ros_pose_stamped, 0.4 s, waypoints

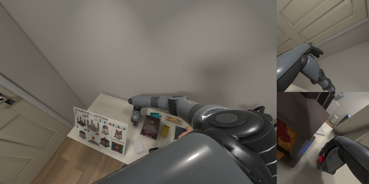R 431 -153 835, 0 -1 -100, -73 68 0, 22, tips 17 26 123, 25 63 125, 6 65 124, -13 40 63. L 370 432 1447, 84 -53 5, -53 -81 25, 96, tips 17 13 122, 29 -106 123, 6 -107 125, -18 -107 121. Base. Head -23 51. Camera 120 -30 1665, 58 -25 -78, -40 -92 0
right_pose: {position: {x: 0.4308, y: -0.1526, z: 0.8349}, orientation: {x: 0.401, y: -0.916, z: 0.002, w: 0.004}}
right_gripper: {position: 0.0221}
right_thumb: {thumb_x: 0.0168, thumb_y: 0.0256, thumb_z: 0.1232}
right_index: {index_x: 0.0250, index_y: 0.0633, index_z: 0.1248}
right_middle: {middle_x: 0.0056, middle_y: 0.0652, middle_z: 0.1245}
right_ring: {ring_x: -0.0132, ring_y: 0.0402, ring_z: 0.0630}
left_pose: {position: {x: 0.3703, y: 0.4320, z: 1.4467}, orientation: {x: 0.682, y: -0.106, z: 0.663, w: 0.289}}
left_gripper: {position: 0.0960}
left_thumb: {thumb_x: 0.0169, thumb_y: 0.0126, thumb_z: 0.1220}
left_index: {index_x: 0.0291, index_y: -0.1060, index_z: 0.1235}
left_middle: {middle_x: 0.0056, middle_y: -0.1069, middle_z: 0.1246}
left_ring: {ring_x: -0.0180, ring_y: -0.1070, ring_z: 0.1210}
base: {forward: 0.0000, left: 0.0000, turn_left: 0.000}
head: {pan: -0.410, tilt: 0.889}

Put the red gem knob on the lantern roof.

right_pose: {position: {x: 0.4239, y: -0.1600, z: 0.9145}, orientation: {x: 0.459, y: -0.888, z: 0.004, w: 0.003}}
right_gripper: {position: 0.0075}
right_thumb: {thumb_x: 0.0177, thumb_y: 0.0401, thumb_z: 0.1194}
right_index: {index_x: 0.0240, index_y: 0.0553, index_z: 0.1218}
right_middle: {middle_x: 0.0056, middle_y: 0.0562, middle_z: 0.1215}
right_ring: {ring_x: -0.0132, ring_y: 0.0403, ring_z: 0.0588}
left_pose: {position: {x: 0.3700, y: 0.4317, z: 1.4469}, orientation: {x: 0.682, y: -0.106, z: 0.663, w: 0.289}}
